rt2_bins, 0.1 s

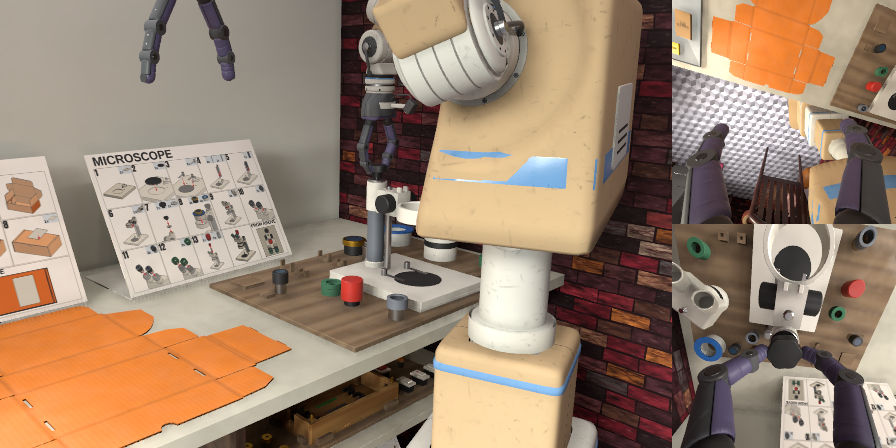R 360 -297 244, 1 0 -100, 23 97 0, 34, tips 0 -25 145, 0 26 146. L 350 289 439, 0 0 -100, 0 -100 0, 126, tips 0 75 146, 0 -74 147. Base. Camera -192 939 452, 45 -86 -24, -88 -47 1

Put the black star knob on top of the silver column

0 128 128 128 129 129 89 215 128 128 128 128 128 128 128 128 128 128 128 128 0 128 128 128 128 128 128 128 128 128
